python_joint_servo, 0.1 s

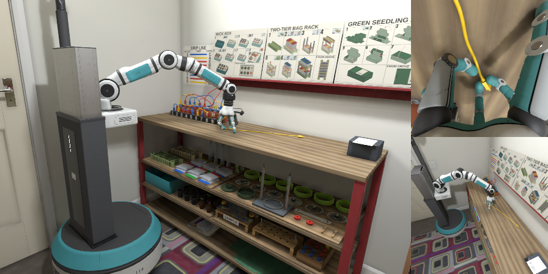R joints 30 57 61 2 64 -165, 655 -333 781, -2 3 -100, -69 73 4, 23, tips 0 -18 132, 113 -37 129, 13 16 134, -13 16 134, -112 -36 130. Torso joints 563. Base. Camera -622 -1312 1173, 71 65 -27, 68 -74 2
arm.servo_j([0.531, 1.000, 1.067, 0.027, 1.109, -2.873])
arm.gripper.move(0.023)
arm.move_thumb(0.000, -0.018, 0.132)
arm.move_index(0.113, -0.037, 0.129)
arm.move_middle(0.013, 0.016, 0.134)
arm.move_ring(-0.013, 0.016, 0.134)
arm.move_little(-0.112, -0.036, 0.130)
torso.move(0.563)
base.move(0.000, 0.000, 0.000)

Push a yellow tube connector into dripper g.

arm.servo_j([0.538, 1.039, 0.994, 0.043, 1.229, -2.885])
arm.gripper.move(0.008)
arm.move_thumb(0.000, -0.017, 0.132)
arm.move_index(0.113, -0.036, 0.129)
arm.move_middle(0.002, 0.013, 0.129)
arm.move_ring(-0.001, 0.015, 0.129)
arm.move_little(-0.113, -0.036, 0.129)
